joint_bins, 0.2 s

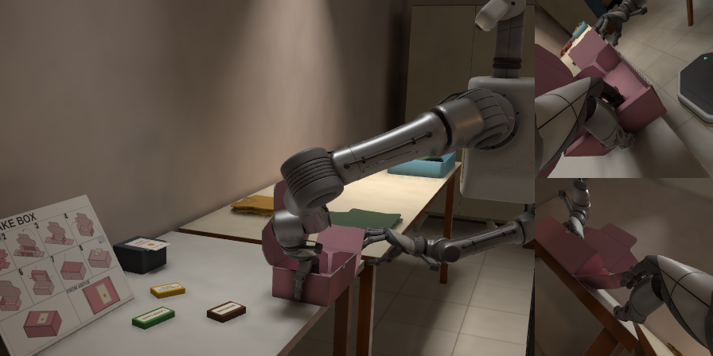R joints -28 28 -30 111 20 21 -18, 414 -208 819, 80 28 -53, 44 34 83, 45, tips 15 26 134, 24 85 136, 6 89 135, -11 95 131. L joints 57 52 -92 111 75 -30 -28, 497 116 800, 5 3 -100, 8 100 3, 53, tips 13 -16 134, 25 -84 135, 7 -85 135, -11 -86 131. Torso joints 800. Base. Camera -40 1653 1429, 38 -90 -19, -92 -40 2

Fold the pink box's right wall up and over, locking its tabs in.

140 151 118 141 124 110 139 132 128 131 128 128 124 128 128 123 128 128 124 128 128 128 128 128 128 128 128 92 128 128 128 128 128 128 128 128 128 128 128 128 128 128 128 128
